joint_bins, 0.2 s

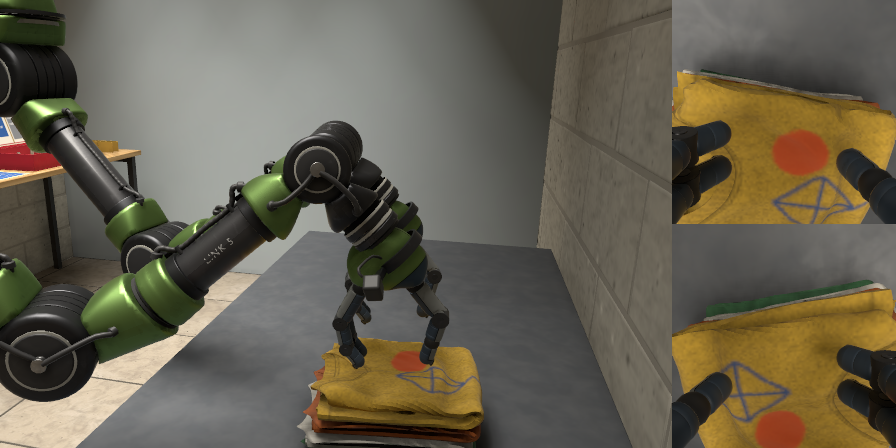R joints -17 38 91 -13 -85 -163, 703 -59 947, 9 4 -100, -99 7 -9, 63, tips 0 -41 145, 12 40 146, -12 40 146. L joints -16 38 91 -12 -86 -163, 702 68 947, 9 -3 -100, 99 7 8, 63, tips 0 41 145, 12 -40 146, -12 -39 146. Torso joints 509. Base. Camera 705 -676 1268, -11 96 -26, 99 12 1

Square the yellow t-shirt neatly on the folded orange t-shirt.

127 118 146 128 121 128 132 128 128 128 128 128 128 128 128 128 127 117 147 128 122 128 132 128 129 128 128 128 128 128 128 128 128 128 128 128
